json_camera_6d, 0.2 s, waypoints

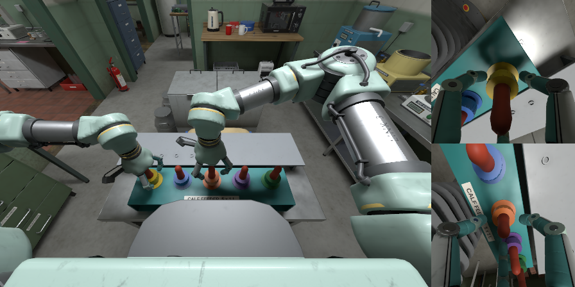R -16 87 493, 0 64 77, 71 -54 45, 65, tips 0 -40 146, 35 20 147, -35 20 146. L -246 122 536, 0 64 77, -99 -11 9, 65, tips 0 40 147, 35 -20 147, -35 -20 146. Base. Head 0 50. Camera 620, 0 -64 -77
{"right": {"position": [-0.016, 0.087, 0.493], "rotation": [-0.702, -0.545, 0.459, 0.713, -0.540, 0.448], "gripper": 0.065, "thumb": [0.000, -0.040, 0.146], "index": [0.035, 0.020, 0.147], "middle": [-0.035, 0.020, 0.146]}, "left": {"position": [-0.246, 0.122, 0.536], "rotation": [-0.146, 0.763, -0.630, -0.989, -0.112, 0.094], "gripper": 0.065, "thumb": [0.000, 0.040, 0.147], "index": [0.035, -0.020, 0.147], "middle": [-0.035, -0.020, 0.146]}, "base": [0.000, 0.000, 0.000], "head": [0.002, 0.873]}

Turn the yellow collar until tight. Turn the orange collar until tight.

{"right": {"position": [-0.014, 0.111, 0.522], "rotation": [-0.986, -0.128, 0.102, 0.164, -0.756, 0.633], "gripper": 0.065, "thumb": [0.000, -0.041, 0.147], "index": [0.035, 0.020, 0.147], "middle": [-0.034, 0.021, 0.146]}, "left": {"position": [-0.245, 0.122, 0.536], "rotation": [-0.146, 0.762, -0.630, -0.989, -0.112, 0.094], "gripper": 0.065, "thumb": [0.000, 0.041, 0.147], "index": [0.035, -0.021, 0.147], "middle": [-0.036, -0.021, 0.146]}, "base": [0.000, 0.000, 0.000], "head": [0.002, 0.872]}
